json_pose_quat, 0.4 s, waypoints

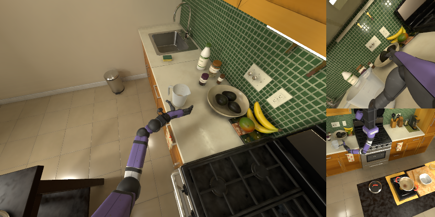R 571 336 1046, 75 65 -10, 65 -76 0, 93, tips 14 -37 105, 21 130 99, 4 132 103, -13 133 100, -32 124 76. Base. Head 55 58. Camera 240 56 1636, 31 43 -85, 82 -57 0
{"arm": {"position": [0.571, 0.336, 1.046], "rotation": [0.234, -0.695, -0.258, -0.629], "gripper": 0.093, "thumb": [0.014, -0.037, 0.105], "index": [0.021, 0.130, 0.099], "middle": [0.004, 0.132, 0.103], "ring": [-0.013, 0.133, 0.100], "little": [-0.032, 0.124, 0.076]}, "base": [0.000, 0.000, 0.000], "head": [0.958, 1.011]}

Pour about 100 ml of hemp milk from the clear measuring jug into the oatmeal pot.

{"arm": {"position": [0.571, 0.336, 1.008], "middle": [0.004, 0.133, 0.103], "ring": [-0.013, 0.133, 0.099], "little": [-0.032, 0.125, 0.076]}, "head": [0.957, 1.012]}
